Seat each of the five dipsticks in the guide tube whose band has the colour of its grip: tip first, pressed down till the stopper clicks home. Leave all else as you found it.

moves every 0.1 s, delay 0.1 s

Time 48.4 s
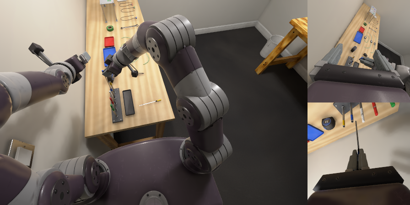C561 R437639365431572510486501401007e507555314 L421605351481551584588471537094e445533250

R500500504
R500501508501500500500
R498503508
R497503505
R496504503
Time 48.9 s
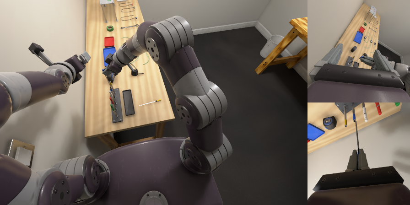C561 R436640367431572511486502401007e506557316 L421605351481551584588471537094e445533250

R496504501
R496504500
R497504500
R499507500
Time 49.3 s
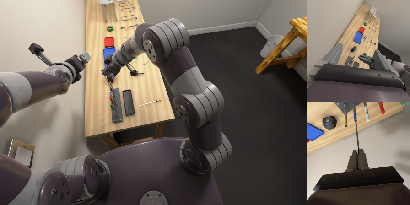C561 R434642368431572511486502401007e504559318 L421605351481551584588471537094e445533249

R501512499
R502520498
R503529498
R503536499
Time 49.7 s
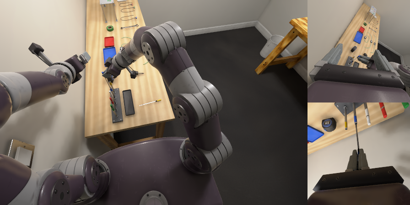C561 R434649368431572511487502401007e503564320 L421605351481551584588471537094e445533250

R502539499
R502537499
R502531498
R501523498
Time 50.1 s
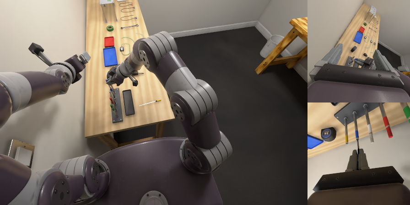C561 R434665368431572511487502401007e500574324 L421605351481551584588471537094e445533249

R501517498
R501514499
R501514499500500499500
R499514499
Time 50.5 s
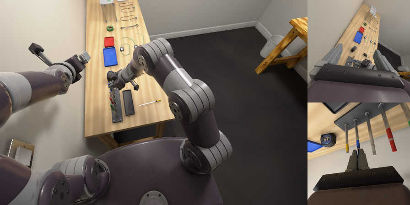C561 R434672369431571511486502401008e498578327 L421605352481551584588471537094e444533250

R499509499
hold
hold
hold
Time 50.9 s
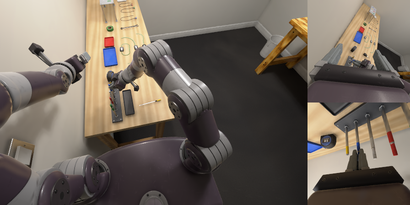C561 R434673369430571512486503401007e498579327 L421605352481551584588471537094e444533251

R499505499499500498510
R499502499499500498520
R499501499
R501497499
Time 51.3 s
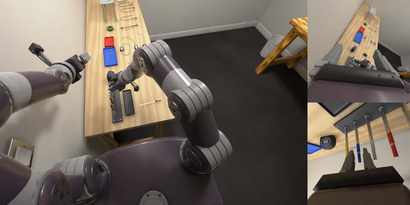C561 R434673368431572511486502401027e499579326 L421605351481551584588471537094e445533249

R509493497501499500500
R517489496503497499500
R528487497510488498500
R538486498519477497500
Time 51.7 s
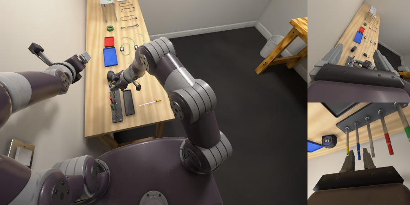C561 R441670368431572511494509401027e503574326 L421605351481551584588471537094e445533249

R544488498525469496500
R545491498528465496500
R544495499529464496500
R543498499530463497500
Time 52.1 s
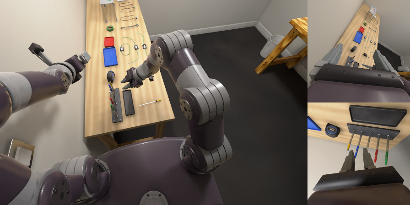C561 R458666367431572507539545419027e514570326 L421605351481551584588471537094e445533249

R543501499530462497500
R541502500529463497500
R541503501529463498500
R540505500529462499500
